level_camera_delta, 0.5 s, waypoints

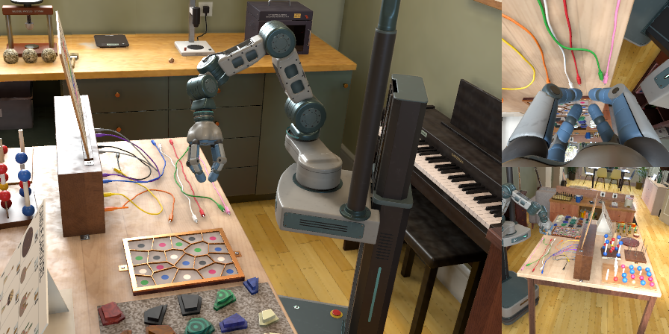R -72 825 1541, 12 85 -51, 83 -37 -42, 22, tips 0 -21 157, 21 0 158, 0 21 158, -21 0 158. Base. Camera 925, 3 45 89, 100 -7 0

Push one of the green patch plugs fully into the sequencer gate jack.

R545520488504471501501t500499500i500500500m500500500r500500500
